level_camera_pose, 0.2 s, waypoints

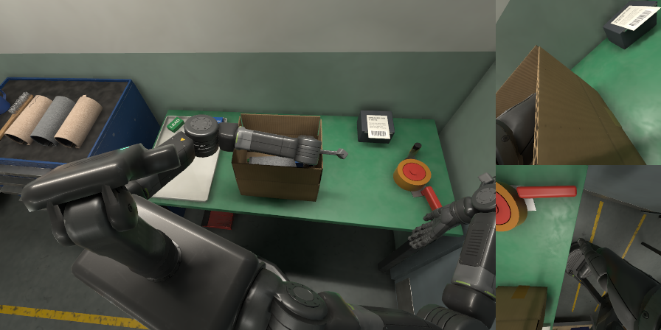R 365 792 303, -78 43 45, 27 88 -38, 27, tips 56 104 75, 26 141 100, 4 150 106, -18 145 98, -40 123 85. L 113 839 542, -5 100 1, -15 0 -99, 43, tips 15 -15 124, 21 -74 125, 4 -74 125, -12 -74 122, -28 -71 109. Base. Camera 945, -10 84 53, 99 12 0
R591698326422543545527588462027t500500500i500500500m500500500r500500500l500500500 L528710386495600501485500401043t500500500i500500500m500500500r500500500l500500500 B500500500

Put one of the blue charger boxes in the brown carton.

Ri500503496m500503496l500499500 L528711386495600501485500401030t501488498i500506499m500503499r499502500
